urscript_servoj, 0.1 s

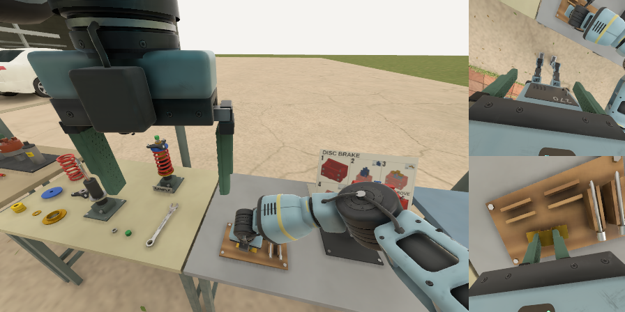R joints 98 6 -124 74 -107 54 99, 521 -48 34, 24 -7 -97, -29 -96 -1, 24. L joints 151 26 -86 108 -44 98 -93, 291 71 561, 0 0 -100, 0 -100 0, 110. Torso joints 481. Base. Camera 150 0 683, 84 0 -54, 0 -100 0
servoj([1.7060, 0.0976, -2.1724, 1.2999, -1.8702, 0.9494, 1.7200]) # right
rq_move(200) # right
servoj([2.6326, 0.4527, -1.5000, 1.8815, -0.7663, 1.7169, -1.6226]) # left
rq_move(0) # left
set_torso([0.481])
set_base([0.000, 0.000, 0.0000])

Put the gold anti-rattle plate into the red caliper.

servoj([1.7950, 0.1375, -2.1594, 1.3950, -1.8272, 0.9851, 1.7232]) # right
rq_move(212) # right
servoj([2.6337, 0.4523, -1.4994, 1.8810, -0.7659, 1.7174, -1.6222]) # left
